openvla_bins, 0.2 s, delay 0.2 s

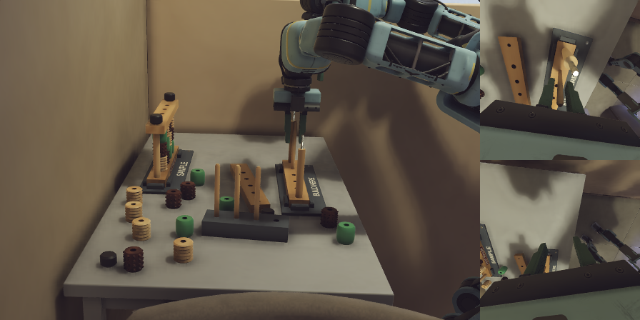R 199 -235 1642, -3 95 31, 95 -6 30, 50. L 135 -55 1445, -3 95 31, 100 3 0, 22. Base. Camera 504, 3 -95 -31

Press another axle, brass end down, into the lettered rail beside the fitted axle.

128 128 128 128 128 128 117 127 103 114 128 128 128 51 128 128 128
